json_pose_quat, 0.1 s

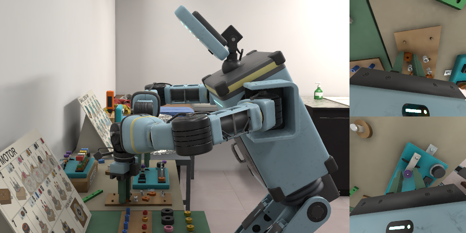R 445 -50 848, 1 0 -100, -78 -63 -1, 28. L 502 228 822, 0 1 -100, -38 -92 -1, 23. Base. Camera 446 1525 1297, -8 -98 -16, -100 7 2
{"right": {"position": [0.445, -0.050, 0.848], "rotation": [0.003, -0.902, 0.432, -0.005], "gripper": 0.028}, "left": {"position": [0.502, 0.228, 0.822], "rotation": [0.004, -0.981, 0.195, 0.001], "gripper": 0.023}, "base": [0.000, 0.000, 0.000]}

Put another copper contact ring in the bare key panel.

{"right": {"position": [0.445, -0.050, 0.854]}, "left": {"position": [0.502, 0.228, 0.829], "rotation": [0.004, -0.981, 0.195, 0.000], "gripper": 0.012}}
